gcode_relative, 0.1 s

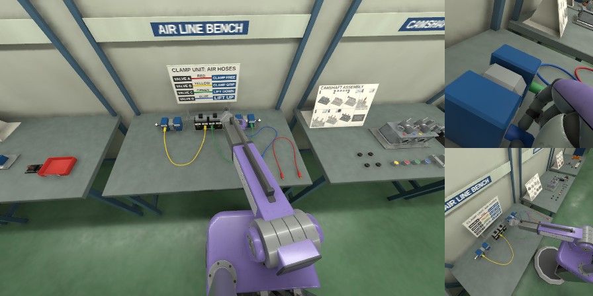R 768 9 42, 35 2 -94, 7 -100 0, 0, tips 17 34 105, 19 61 103, 7 33 70, -8 28 65, -17 31 56. Base. Camera 28 169 855, 57 -3 -82, -5 -100 0

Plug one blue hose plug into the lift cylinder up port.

G91 G1 X0.0 Y0.1 Z1.2 A0.0 B0.0 C0.0 S1.9
M100 (thumb) -0.3 -1.9 0.5
M100 (index) -0.5 1.0 0.0
